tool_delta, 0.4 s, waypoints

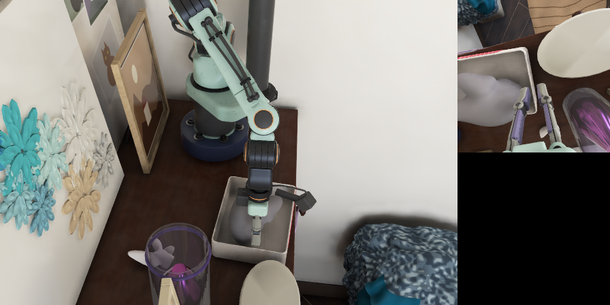R 65 758 622, 1 100 1, -9 1 -100, 13. Camera 866, 1 67 74, 100 -2 0

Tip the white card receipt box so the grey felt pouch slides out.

R523493528501459508501
